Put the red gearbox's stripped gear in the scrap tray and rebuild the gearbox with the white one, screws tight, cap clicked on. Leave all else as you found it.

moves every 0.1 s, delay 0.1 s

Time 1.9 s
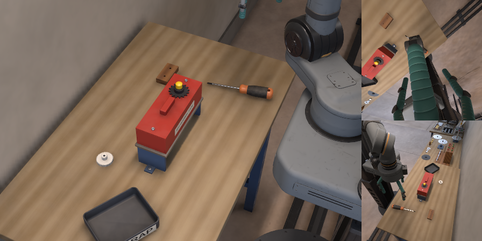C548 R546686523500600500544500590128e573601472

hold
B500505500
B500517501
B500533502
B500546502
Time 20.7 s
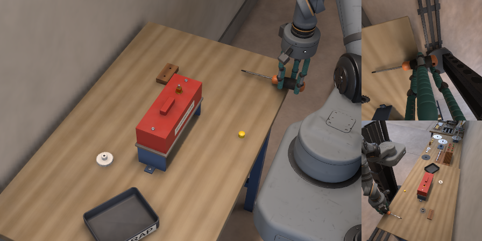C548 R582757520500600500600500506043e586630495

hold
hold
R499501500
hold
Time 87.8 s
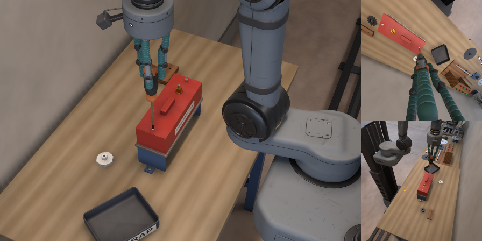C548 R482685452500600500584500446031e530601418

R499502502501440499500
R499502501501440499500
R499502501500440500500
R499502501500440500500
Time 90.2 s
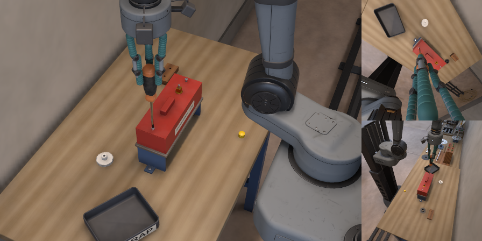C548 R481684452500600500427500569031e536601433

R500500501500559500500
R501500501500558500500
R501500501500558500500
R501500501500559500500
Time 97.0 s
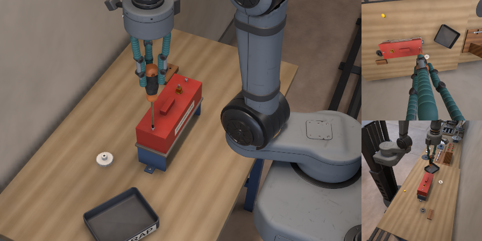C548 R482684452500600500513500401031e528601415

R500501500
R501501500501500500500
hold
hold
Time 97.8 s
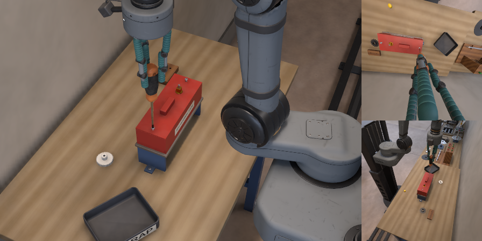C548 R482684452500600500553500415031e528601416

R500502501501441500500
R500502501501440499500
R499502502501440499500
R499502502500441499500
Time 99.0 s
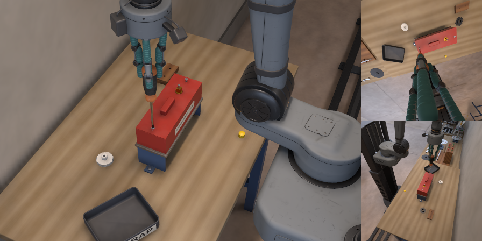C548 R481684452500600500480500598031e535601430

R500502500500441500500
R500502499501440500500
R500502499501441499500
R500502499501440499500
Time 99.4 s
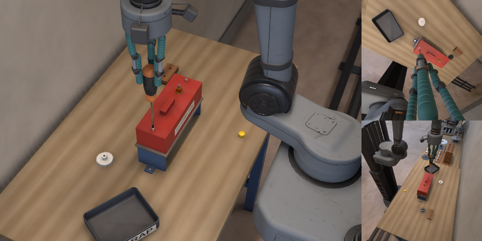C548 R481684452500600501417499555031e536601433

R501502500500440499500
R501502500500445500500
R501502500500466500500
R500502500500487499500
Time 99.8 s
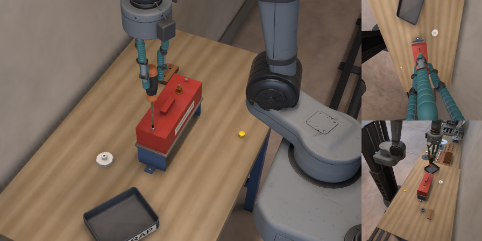C548 R481684452500600500403500477031e538601436

hold
hold
R501494499
R502485500500501500500
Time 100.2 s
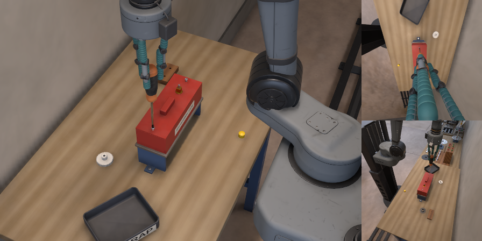C548 R481683452500600500404500473031e538601437

R505481505499507502500
R510484513497516504500
R519492524494529507500
R527499535492540510500
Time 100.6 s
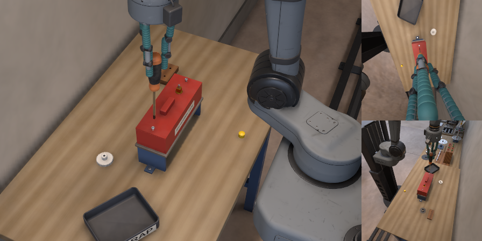C548 R486677457494600497400493498031e545601438

R532502540490546512500
R533503541490549513500
R533504541490549512500
R534505541488548511500
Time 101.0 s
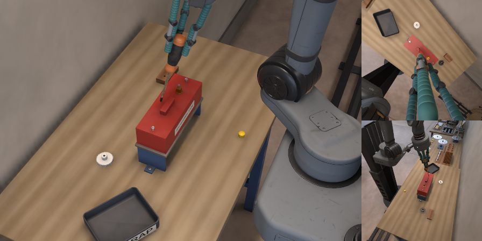C548 R499679473472596494421481559031e559601437

R535507539486545512500
R536510537485543513500
R538513535482540514500e510499511
R539514532480537516500e511498523
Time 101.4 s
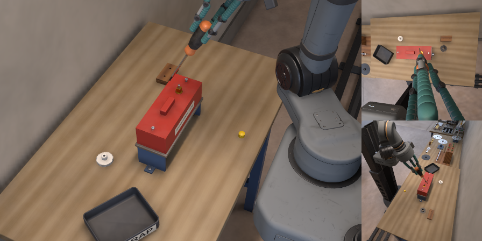C548 R514682489451587499481490598031e568601436

R540516532479536517500
R541517531479535517500
R541517530479534517500
R539519529479533516500
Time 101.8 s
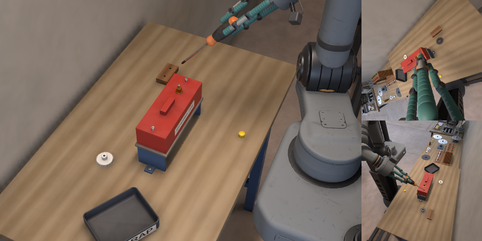C548 R532690503429571506532525591031e576601450

R536524526480530516500
R534529523481527517500
R531535519481522517500
R528539517482518517500
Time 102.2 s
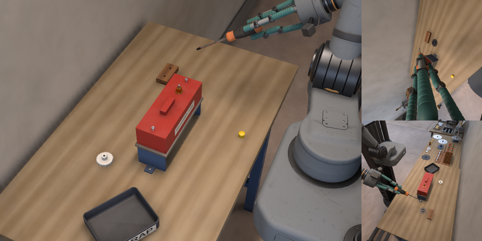C548 R548701514418553520554561558031e594607471

R525543515483516517500
R524545513484515517500
R525546512484515517500
R525546512484515517500
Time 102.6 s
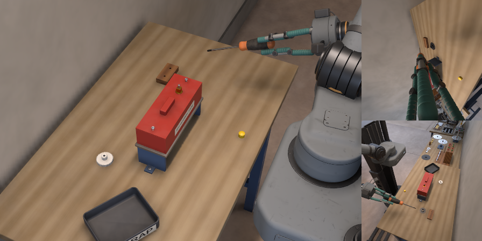C548 R559720521411535529543586527031e618632492

R525545511484515516500
R526545510485514516500
R528542504489510514500
R530539497493507512500
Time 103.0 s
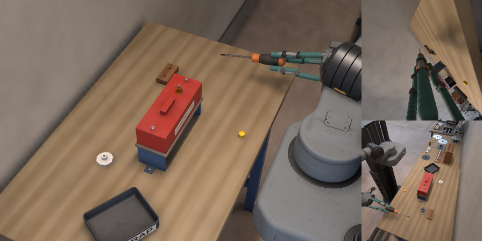C548 R573742525411517542518598498031e638670494

R532536490498504509500
R531532486501502506500
R522524489501501503500
R513516493501501501500
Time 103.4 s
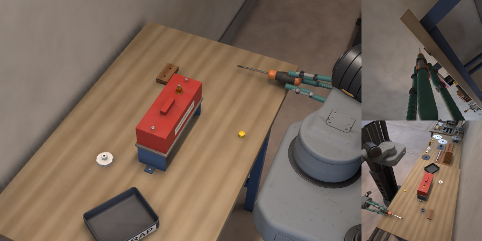C548 R585755521411507546507600497031e646688486

R505508497
R501502500500500500500
hold
hold
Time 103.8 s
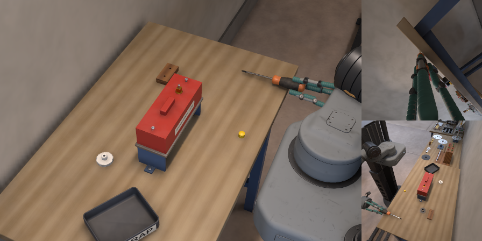C548 R587758520411507546506600497031e648694482

R500500500
R500502500
R500504500
R500505500
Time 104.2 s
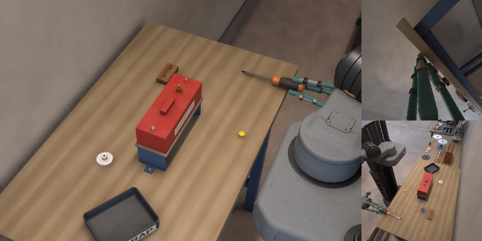C548 R587758520411507546506600497031e648694482

R500505500500501500500
R500506500
R500500500500500500500
hold
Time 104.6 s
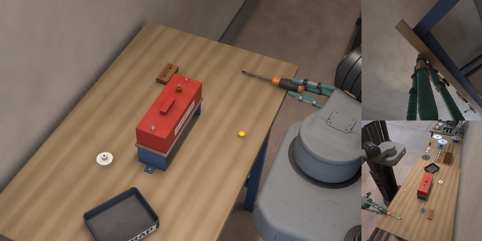C548 R587759519412505546504600498031e647697481

R500500500499500499500
hold
hold
hold
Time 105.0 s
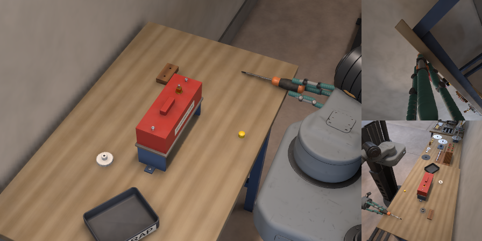C548 R587759519412506546505600497031e647696482

R500500500500500499515
hold
hold
hold
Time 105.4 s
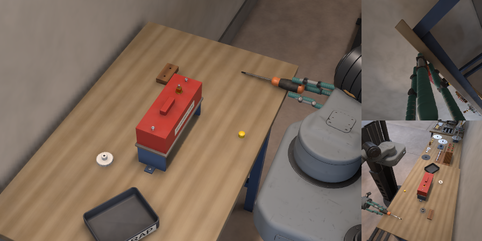C548 R587759519412507546506600497046e647696482

hold
R504500498
R511499495
R520496490499500499500e509495486
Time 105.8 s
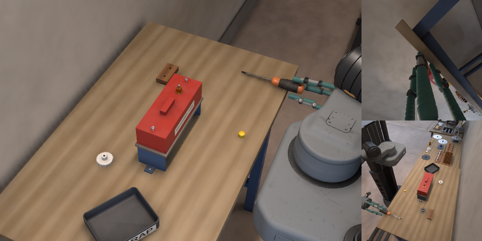C548 R589759518412507546506600497046e649696480

R526494487499499498500
R520491490496498494500
R510485494492497487500
R501481498488496482500
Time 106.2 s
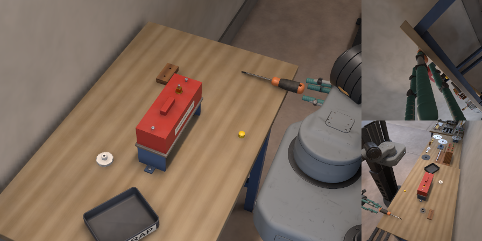C548 R597756514412515545513599492046e653690476

R494478499486496481471
R486477498482499483500
R477477495479505486500
R467477492476510488500
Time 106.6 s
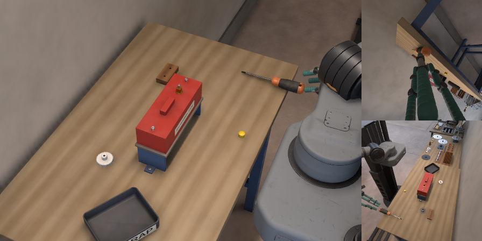C548 R591745513422552535540585465031e641649482

R460477490473515490500
R456477489472517492500
R455476488473518492500
R457478489474518493500
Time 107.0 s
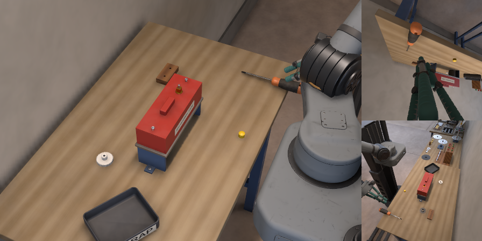C548 R573735509439575526536556425017e610621481

R460480490476517493500e428465486
R463481491478516494500e434473482
R462483491480518494500e438479477
R461484491482520493500e441484474
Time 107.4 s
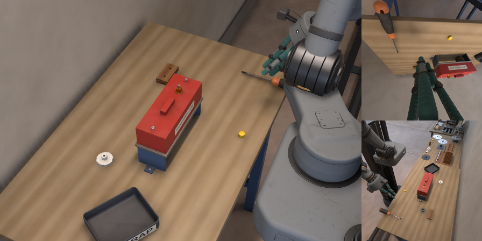C548 R558727505451586514521527406017e586610476

R458485490483523493500e442488471
R456487490485525492500e444492470
R456490491488526491500e446495469
R458492491491527491500e450497470
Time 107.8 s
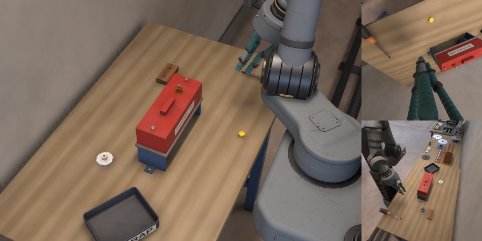C548 R540721501466594507489503401017e561605463

R458493490493527491500e453499471
R458493490493527490500e456502475
R457494490493528490500e459505480
R457494490493528490500e462507486
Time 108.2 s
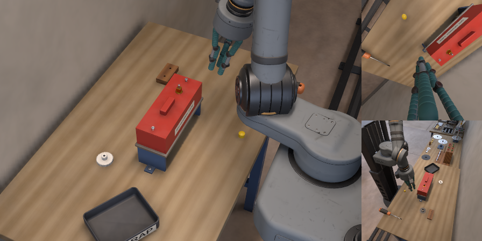C548 R521718497483598506450497413017e540604451

R458494490493527490500
R466501492495522491500
R478509494497515494500
R489515497498508498500
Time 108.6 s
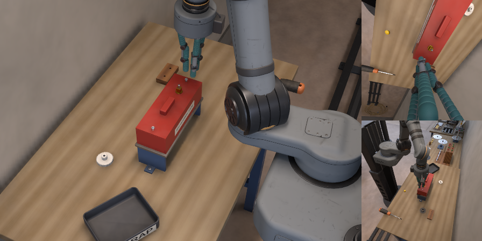C548 R505717493499600501423500436017e524608448

R497516499
R500511500
hold
R500501500
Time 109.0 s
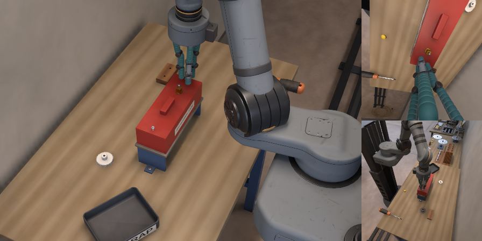C548 R503723493500600500420500440017e521611451

hold
hold
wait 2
R499502505
R498504509
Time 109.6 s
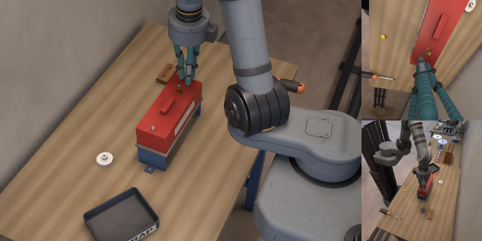C548 R503723493500600500420500440017e521611451

R499507508
R500509503500500500489
R500506500
R499503500501500500500
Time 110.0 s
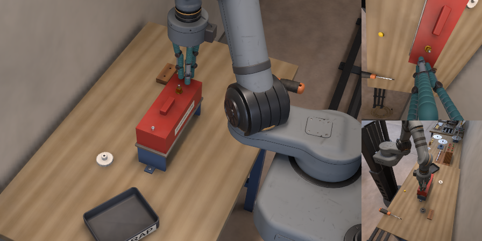C548 R503726496500600499420499440015e520613455

hold
hold
R500501500500476500497
R500501500500453500497
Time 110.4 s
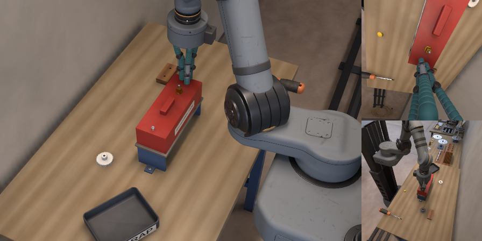C548 R503726495500600500420500440008e519613455

R500501500500444500500
R500501500500443500500
R500501500500443500500
R501501500500443500500
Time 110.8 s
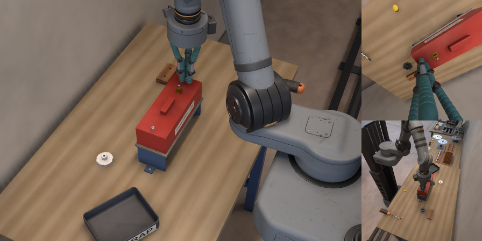C548 R503726495500600500496500400008e520612457

R501501500500443500500
R500500500500444500500
R500500500500444500500
R500500500500444500500
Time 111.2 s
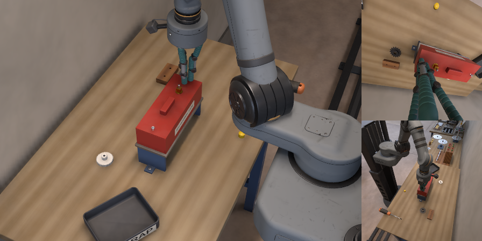C548 R503726495500600500565500424008e521611458

R500500500500444500500
R500500501500443500500
R500500500500444500500
R500500500500444500500
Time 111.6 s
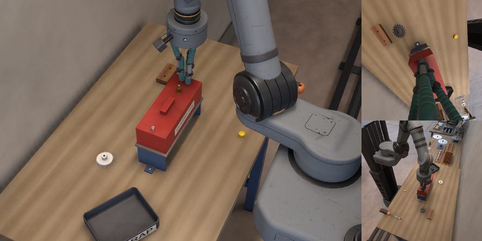C548 R503726496500600500600500500008e523610460

R501500500500444500500
R501500500500444500500
R500500500500444500500
R500500500500444500500
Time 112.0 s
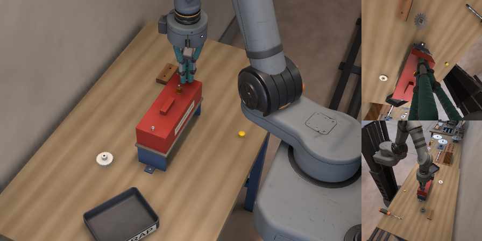C548 R503726495500600501566500575008e525610461

R500500500500444500500
R500500500500444500500
R500499500500444500500
R500499500500444500500
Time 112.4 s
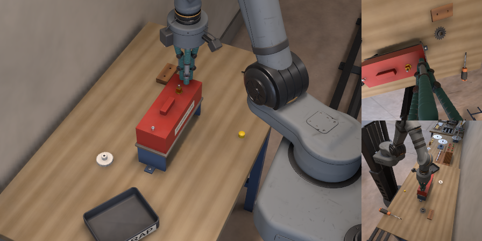C548 R503726496500600501476499597008e528609463

R500500500500444499500
R500500500500444499500
R500500500500444500500
R500500500500448501500
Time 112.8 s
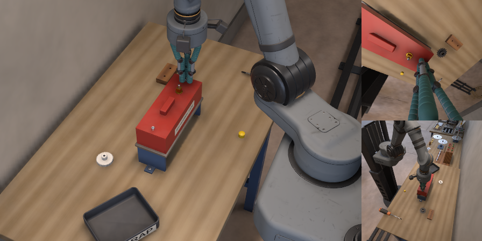C548 R503726495500600500417500555008e529609464

R500498500500468500500
R500496500500489500500
R500495500
R501496500
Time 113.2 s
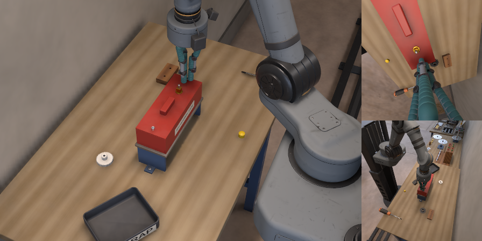C548 R503725496500600500400500508008e531609465

hold
R500499500
hold
hold
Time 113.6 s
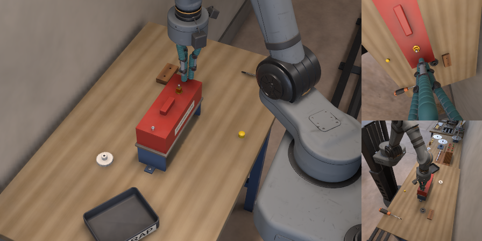C548 R503724496500600500400500508008e531609464

R500493500
R499486501500502500500
R498487507500510500500
R497494515500521500500
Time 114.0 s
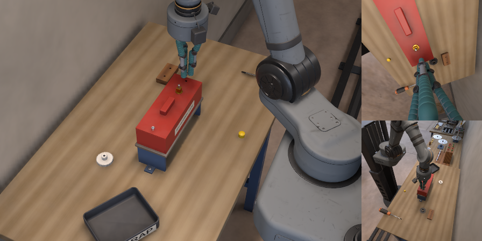C548 R503720496500600500401499512008e533608463

R495504524499534500500
R493511530499545500500
R493516532500550500500
R493519531501551500500
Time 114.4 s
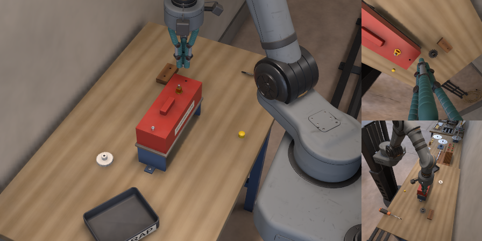C548 R501722507500600499422501563008e529611469

R493521531501552500500
R492521531501552500500
R493521532501552500500
R493521531501552501500
